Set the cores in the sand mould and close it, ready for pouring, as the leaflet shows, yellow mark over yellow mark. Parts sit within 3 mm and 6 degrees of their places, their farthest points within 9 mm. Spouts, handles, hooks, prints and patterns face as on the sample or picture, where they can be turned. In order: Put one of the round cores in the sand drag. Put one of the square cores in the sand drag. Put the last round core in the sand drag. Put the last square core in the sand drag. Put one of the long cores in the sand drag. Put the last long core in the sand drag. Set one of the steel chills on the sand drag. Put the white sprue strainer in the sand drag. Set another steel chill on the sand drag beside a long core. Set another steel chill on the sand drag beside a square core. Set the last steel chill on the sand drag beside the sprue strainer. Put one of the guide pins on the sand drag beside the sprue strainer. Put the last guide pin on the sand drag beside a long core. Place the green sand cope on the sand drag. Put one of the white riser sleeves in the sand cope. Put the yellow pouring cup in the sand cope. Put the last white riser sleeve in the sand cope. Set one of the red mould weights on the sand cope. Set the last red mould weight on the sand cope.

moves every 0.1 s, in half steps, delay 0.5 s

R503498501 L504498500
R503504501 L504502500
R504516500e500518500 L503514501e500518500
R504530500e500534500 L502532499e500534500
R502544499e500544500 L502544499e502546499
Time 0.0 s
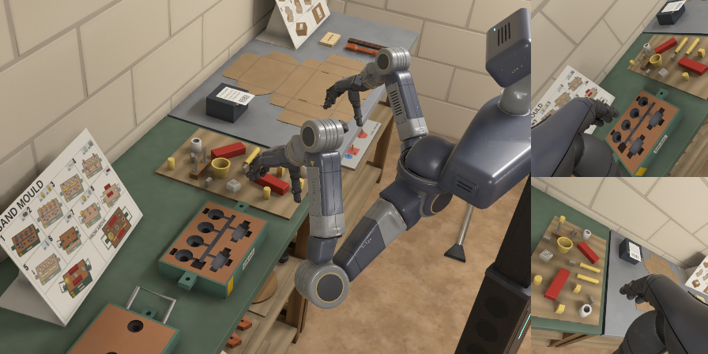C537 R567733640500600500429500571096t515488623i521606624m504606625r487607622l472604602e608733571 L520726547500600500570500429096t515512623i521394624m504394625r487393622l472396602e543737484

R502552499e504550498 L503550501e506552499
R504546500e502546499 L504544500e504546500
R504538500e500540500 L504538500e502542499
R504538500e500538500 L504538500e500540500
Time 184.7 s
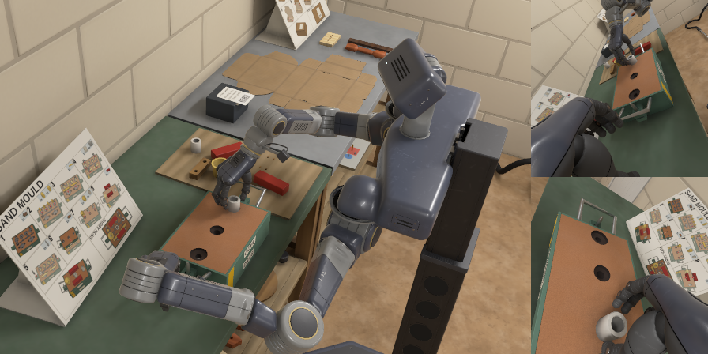C537 R494776591499600500419499441045t515517624i524577625m506577625r490540562l479539556e558756664 L464754489502598517493517402062t515492625i521415626m504415626r487414622l472413609e528736452

R488498587499520498500r500500502
R486502597499522498500l501500501e537500529
R484506598500522500500e538500528
R483510596502522499500
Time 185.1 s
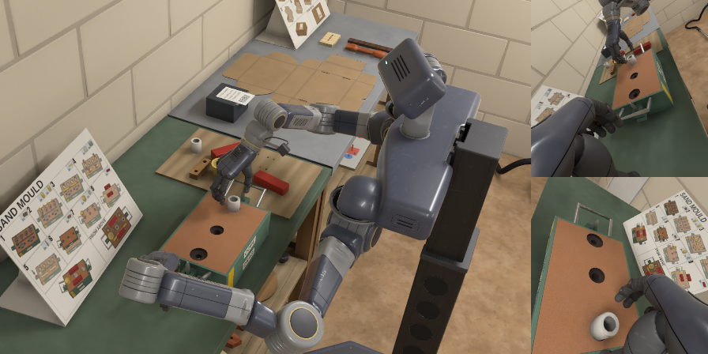C537 R493771595499600500418499443069t515505624i524589625m506589625r490540564l478539558e558754666 L464754489502598517493518402062t515492625i521415626m504415626r487414622l472413609e528736452

R483512596502522499500
R484514598501522502500
R484516598501522502500
R484520593500522500500e523502511
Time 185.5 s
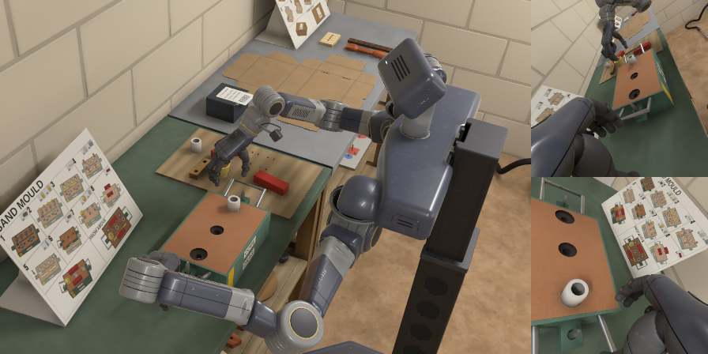C537 R490771615500600499410500457070t515504624i524589625m506589625r490540566l479539559e567754672 L464754489502598517493517402062t515492625i521415626m504415626r487414622l472413609e528736452

R486526588500520500500e520502508
R489530568500516500500e515508504
R495532538502510499500
R500522518
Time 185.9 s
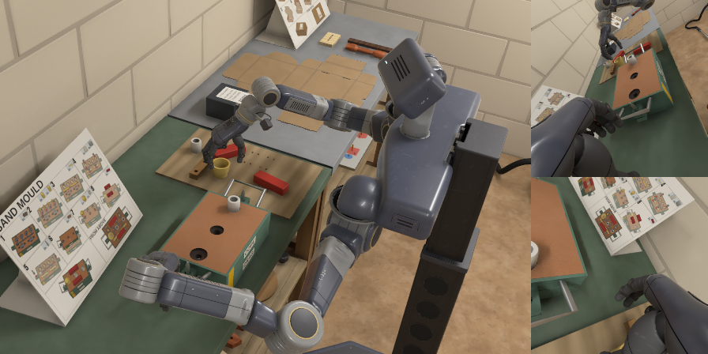C537 R485774637500600500404500473070t515504624i524589625m506589625r490540566l479539560e574756675 L464754489502598517493517402062t515492625i521415626m504415626r487414622l472413609e528736452

R503508505
hold
hold
hold
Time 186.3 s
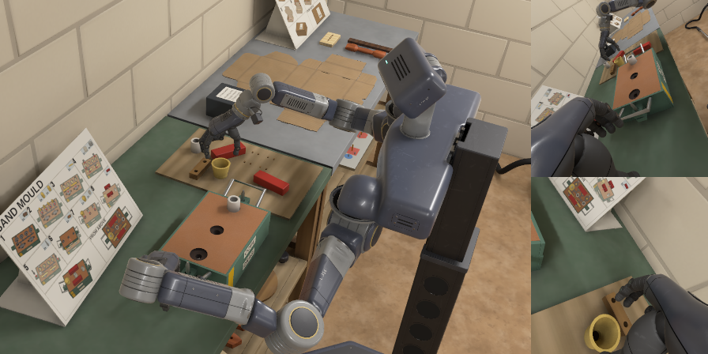C537 R482781651501600500401501485070t515504624i524589625m506589625r490540566l479539560e577758676 L464754489502598517493517402062t515492625i521415626m504415626r487414622l472413609e528737452

R503514501499500503500
R504528500
R504536500
R503534501
R503528501
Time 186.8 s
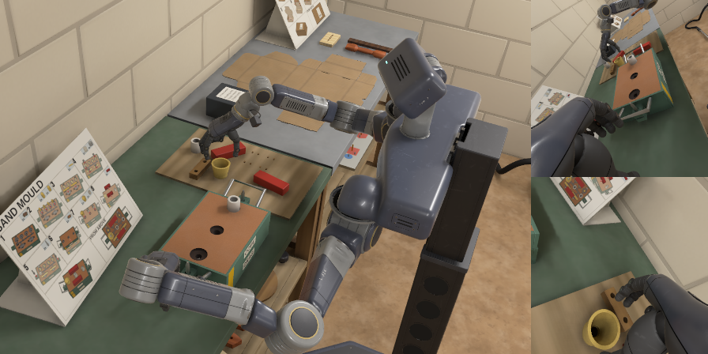C537 R482782652501600500401501485070t515504624i524589625m506589625r490540566l479539560e578759676 L464754489502598517493517402062t515492625i521415626m504415626r487414622l472413609e528736452

R503520501
hold
R503502501
Rt500505500i500496500m500496500
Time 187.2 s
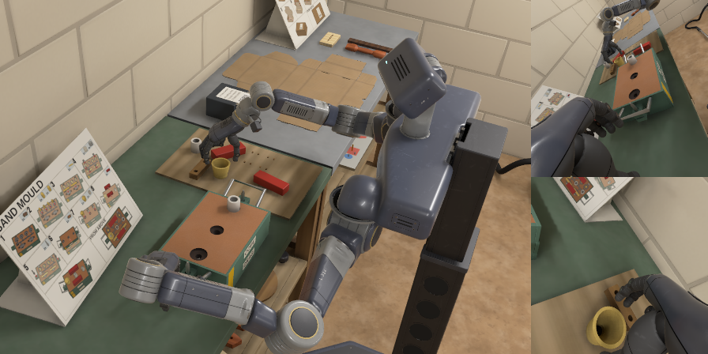C537 R482789652500600500401500485070t515504624i524589625m506589625r490540566l479539560e580763674 L464754489502598517493517402062t515492625i521415626m504415626r487414622l472413609e528736452

Rt500506500i500495500m500495500
Ri500495500m500495500
Rt500505500i500495500m500495500
Rt500505500i500495500m500495500
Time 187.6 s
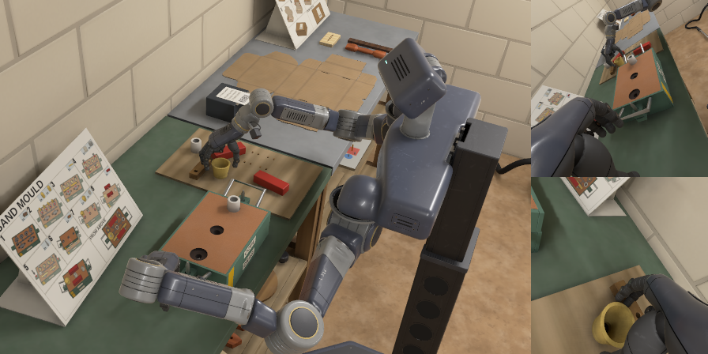C537 R482792652500600500401500485070t515504624i524589625m506589625r490540566l479539560e580765674 L464754489502598517493517402062t515492625i521415626m504415626r487414622l472413609e528736452

Ri500495500m500495500
Rt500504500i500495500m500495500
Rt500504500i500495500m500495500
Rt500499500i500498500m501500500
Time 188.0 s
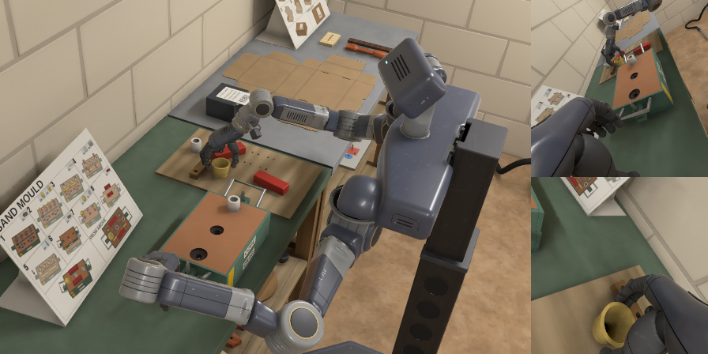C537 R482792652500600500401500485059t515510624i524584625m506584625r490540566l479539560e580765674 L464754489502598517493517402062t515492625i521415626m504415626r487414622l472413609e528736452

Rt500506499i499498499m500498499r500500499l500500499
Rt501513498i499495499m500495498r500500497l500500498
Rt501519497i499492499m500492498l501500497
R503494501t501517498r500500497
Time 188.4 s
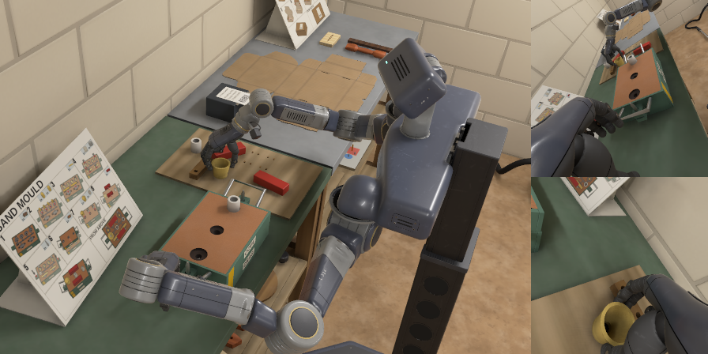C537 R482792652500600500401500485049t515514624i524578626m506578626r490540566l479539560e580765674 L464754489502598517493517402062t515492625i521415626m504415626r487414622l472413609e528736452

R504474498t501517498i499490499m500491498r500500497l501501497
R503452492r500500497e487474511
R499430476r500500497l500500498e477462512
R499420453i499491499r500500497l500500498e465458506
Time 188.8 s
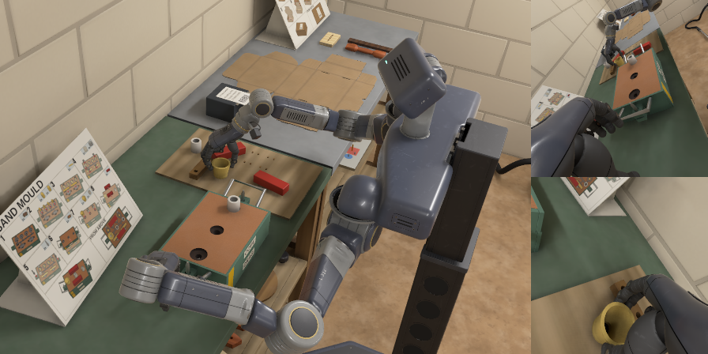C537 R482792652500600500401500485047t515516624i524578625m506578625r490540564l479539558e580765674 L464754489502598517493517402062t515492625i521415626m504415626r487414622l472413609e528736452

R497426432e456462497
R495440418e452466488
R495454409500502500500t502518497r500501498l500501498e448470481
R495462404e445472476
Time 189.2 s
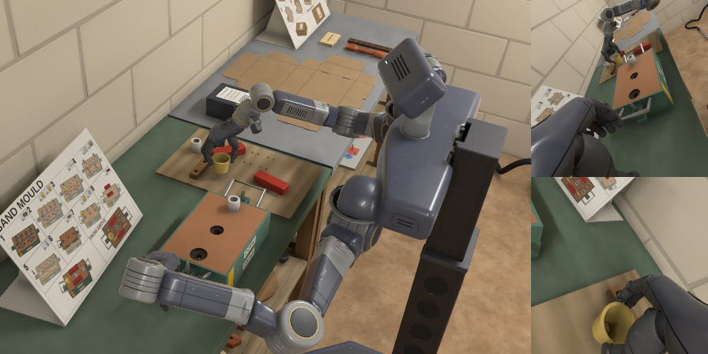C537 R482783649500600500401500485046t515516624i524577625m506577625r490540560l479540555e578760675 L464754489502598517493517402062t515492625i521415626m504415626r487414622l472413609e528737452

R495470402e445478470
R495476400r499501499l500501499e444478463
R494482398e443478457
R494486398e444480450
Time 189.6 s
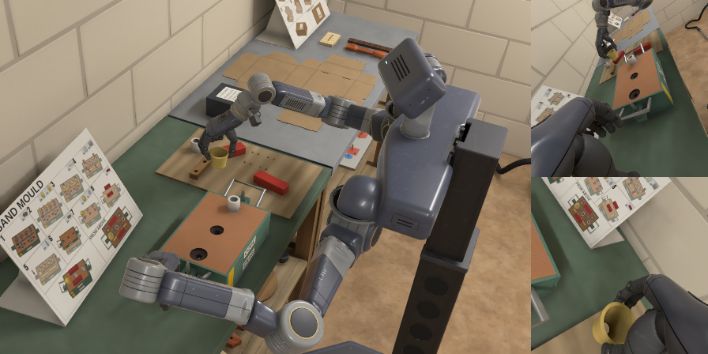C537 R481769632500600500401500486046t515516624i524577625m506577625r490540558l479540552e567752673 L464754489502598517493517402062t515492625i521415626m504415626r487414622l472413609e528736452

R495490397r500502499e445482445
R495494397e447480439
R495496397e452484435
R494498398e456486430
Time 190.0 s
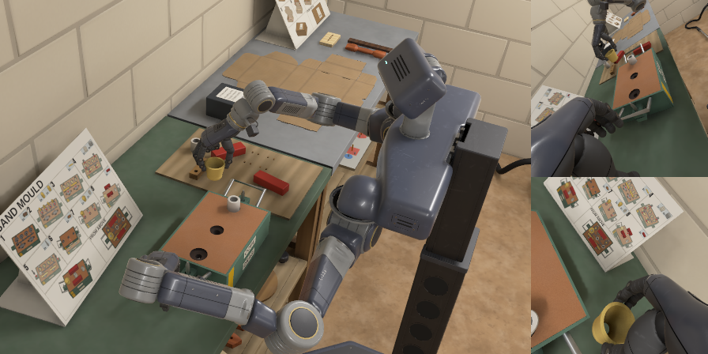C537 R479764609500600500401500486046t515516624i524577625m506577625r490541556l478541551e554746665 L464754489502598517493517402062t515492625i521415626m504415626r487414622l472413609e528737452

R494502398e460488424
R494506398499500503500e465486426
R495508400
R496510403
